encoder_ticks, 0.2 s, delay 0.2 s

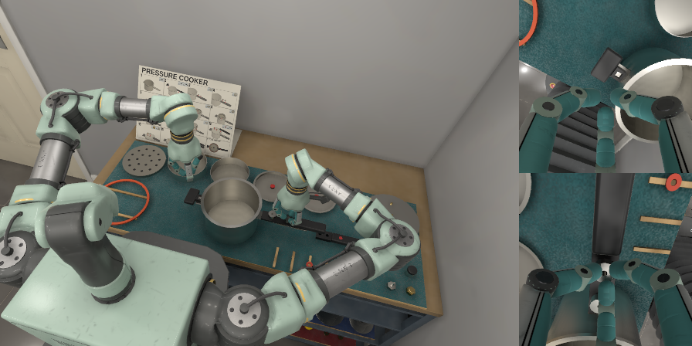R joints 87 54 -85 116 -128 114 49, 441 -265 134, 0 0 -100, -92 40 0, 11, tips 0 -13 145, 12 6 145, -12 8 145. L joints 101 23 -87 106 -117 116 17, 444 61 227, 0 0 -100, 89 -46 -1, 13, tips 0 15 147, 12 -7 146, -12 -7 146. Torso joints 304. Base. Camera -120 -245 976, 64 10 -76, 24 -97 7
3039,2661,1076,3369,588,3339,2600,11,0,-13,145,12,6,145,-12,8,145,3198,2314,1062,3256,720,3369,2245,13,0,15,147,12,-7,146,-12,-7,146,304,0,0,2048

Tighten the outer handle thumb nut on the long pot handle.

2957,2655,1185,3371,512,3426,3199,0,0,-2,139,-5,-2,134,4,-3,134,3198,2313,1062,3256,720,3369,2245,13,0,14,147,12,-8,147,-13,-7,147,304,0,0,2048
